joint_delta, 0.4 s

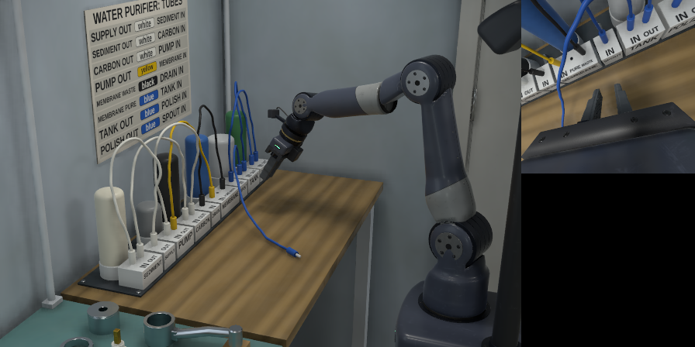R joints 19 22 82 13 47 -18, 578 -134 899, 51 1 -86, -10 -99 -7, 25. Torso joints 300. Base. Camera -53 1498 1526, 35 -87 -34, -93 -37 0

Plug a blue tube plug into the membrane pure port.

R385526431432794771500 B500500500
